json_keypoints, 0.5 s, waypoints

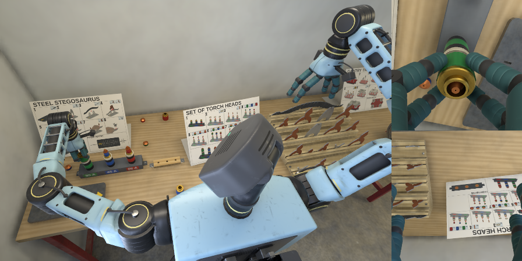R 327 -342 532, 0 0 -100, 0 100 0, 112, tips 19 -66 131, 19 66 131, -19 66 131, -19 -66 131. L 519 511 142, 0 0 -100, -96 -28 0, 16, tips 19 16 131, 19 -17 131, -19 -17 130, -19 16 130. Base. Camera -114 160 922, 65 -18 -74, -21 -98 5
{"right": {"points": [327.6, -342.0, 652.1, 327.5, -407.8, 532.0, 327.4, -276.1, 532.2], "thumb": [18.6, -65.8, 131.2], "index": [18.6, 65.7, 131.2], "middle": [-18.6, 65.7, 131.2], "ring": [-18.6, -65.7, 131.2]}, "left": {"points": [518.2, 511.5, 261.7, 501.1, 506.2, 141.6, 536.0, 516.4, 141.7], "thumb": [19.0, 15.8, 130.7], "index": [18.6, -16.8, 130.9], "middle": [-18.6, -16.9, 130.4], "ring": [-18.6, 16.1, 130.1]}, "base": [0.0, 0.0, 0.000]}

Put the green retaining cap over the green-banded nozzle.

{"right": {"points": [328.1, -341.3, 652.1, 328.0, -407.0, 532.1, 327.9, -275.3, 532.2]}, "left": {"points": [518.9, 512.4, 259.9, 509.9, 487.7, 140.0, 528.1, 536.7, 139.9], "thumb": [19.0, 24.3, 130.7], "index": [18.6, -24.7, 130.8], "middle": [-18.6, -23.7, 131.5], "ring": [-18.6, 24.1, 131.2]}, "base": [0.1, -0.1, 0.000]}
